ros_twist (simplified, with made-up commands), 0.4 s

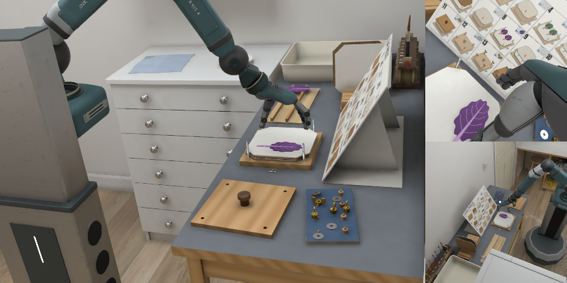R 297 -527 108, 14 4 -99, 19 -98 -1, 96, tips 15 -12 123, 21 106 124, 4 106 125. Base. Camera -961 -851 711, 83 35 -44, 34 -93 -12

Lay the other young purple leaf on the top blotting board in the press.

twist: {linear: {x: -0.001, y: 0.015, z: 0.014}, angular: {x: 0.14, y: 0.46, z: 0.60}}
gripper: {position: 0.096}
thumb: {thumb_x: 0.000, thumb_y: 0.000, thumb_z: 0.000}
index: {index_x: 0.000, index_y: 0.000, index_z: 0.000}
middle: {middle_x: 0.000, middle_y: 0.000, middle_z: 0.000}
cmd_vel: {linear: {x: 0.000, y: 0.000}, angular: {z: 0.000}}
